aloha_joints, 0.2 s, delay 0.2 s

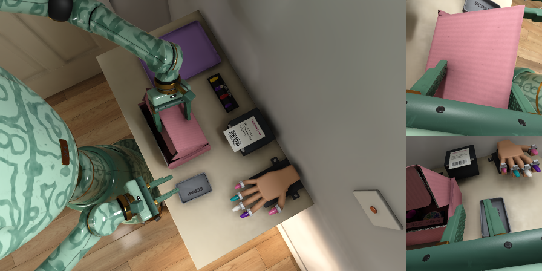R joints -19 20 -35 107 -41 -31 68, 341 -112 129, 86 24 -44, 27 -96 1, 30. L joints 31 28 -52 89 92 -83 -10, 386 70 143, -9 -54 -84, -93 -24 26, 84. Torso joints 493. Base. Camera 430 -154 897, 4 21 -98, 98 -22 0
[0.536, 0.486, -0.914, 1.552, 1.608, -1.446, -0.169, 0.77, -0.337, 0.355, -0.612, 1.874, -0.724, -0.544, 1.190, 0.28, 0.493, 0.000, 0.000, 0.000]

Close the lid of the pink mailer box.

[0.422, 0.504, -0.927, 1.673, 1.288, -1.294, -0.186, 0.76, -0.036, 0.718, -0.851, 2.014, 0.044, -0.779, 0.879, 0.28, 0.493, 0.000, 0.000, 0.000]
